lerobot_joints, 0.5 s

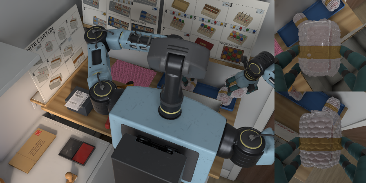R joints 95 63 -82 125 88 -81 122, 451 -178 1134, 29 18 -94, 51 -86 -1, 61, tips 19 -38 131, 19 39 131, -19 40 131, -19 -39 131. L joints 98 40 -82 127 81 -86 141, 418 51 1149, 36 -16 -92, -58 -81 -9, 60, tips 19 37 130, 19 -40 131, -19 -41 131, -19 38 131. Torso joints 789. Base. Camera -452 -136 1993, 61 29 -74, 42 -91 -1
{"right_j1.pos": 94.6, "right_j2.pos": 63.1, "right_j3.pos": -82.2, "right_j4.pos": 124.7, "right_j5.pos": 88.3, "right_j6.pos": -81.1, "right_j7.pos": 121.7, "right_grip.pos": 54, "right_thumb_x.pos": 19.0, "right_thumb_y.pos": -37.7, "right_thumb_z.pos": 130.6, "right_index_x.pos": 18.6, "right_index_y.pos": 39.1, "right_index_z.pos": 131.4, "right_middle_x.pos": -18.6, "right_middle_y.pos": 39.7, "right_middle_z.pos": 131.2, "right_ring_x.pos": -18.6, "right_ring_y.pos": -39.4, "right_ring_z.pos": 131.3, "left_j1.pos": 97.8, "left_j2.pos": 39.8, "left_j3.pos": -82.2, "left_j4.pos": 126.7, "left_j5.pos": 81.4, "left_j6.pos": -86.0, "left_j7.pos": 140.8, "left_grip.pos": 54, "left_thumb_x.pos": 18.9, "left_thumb_y.pos": 36.8, "left_thumb_z.pos": 130.5, "left_index_x.pos": 18.6, "left_index_y.pos": -39.8, "left_index_z.pos": 131.2, "left_middle_x.pos": -18.6, "left_middle_y.pos": -41.0, "left_middle_z.pos": 131.4, "left_ring_x.pos": -18.6, "left_ring_y.pos": 38.4, "left_ring_z.pos": 131.1, "t1.pos": 788.9, "forward.pos": 0.0, "left.pos": 0.0, "turn_left.pos": 0.0}

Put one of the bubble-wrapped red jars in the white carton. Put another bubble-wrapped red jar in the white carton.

{"right_j1.pos": 94.5, "right_j2.pos": 65.7, "right_j3.pos": -81.8, "right_j4.pos": 124.0, "right_j5.pos": 89.8, "right_j6.pos": -81.5, "right_j7.pos": 116.6, "right_grip.pos": 41, "right_thumb_x.pos": 18.7, "right_thumb_y.pos": -4.1, "right_thumb_z.pos": 120.7, "right_index_x.pos": 18.6, "right_index_y.pos": -13.7, "right_index_z.pos": 108.4, "right_middle_x.pos": -18.6, "right_middle_y.pos": -14.2, "right_middle_z.pos": 108.2, "right_ring_x.pos": -18.6, "right_ring_y.pos": 12.7, "right_ring_z.pos": 109.4, "left_j1.pos": 98.4, "left_j2.pos": 29.1, "left_j3.pos": -81.5, "left_j4.pos": 127.0, "left_j5.pos": 89.1, "left_j6.pos": -83.6, "left_j7.pos": 111.7, "left_grip.pos": 41, "left_thumb_x.pos": 18.6, "left_thumb_y.pos": 1.8, "left_thumb_z.pos": 119.0, "left_index_x.pos": 18.6, "left_index_y.pos": 13.7, "left_index_z.pos": 108.3, "left_middle_x.pos": -18.6, "left_middle_y.pos": 12.7, "left_middle_z.pos": 109.4, "left_ring_x.pos": -18.6, "left_ring_y.pos": -12.9, "left_ring_z.pos": 109.2, "t1.pos": 789.0, "forward.pos": 0.0, "left.pos": 0.1, "turn_left.pos": 0.0}
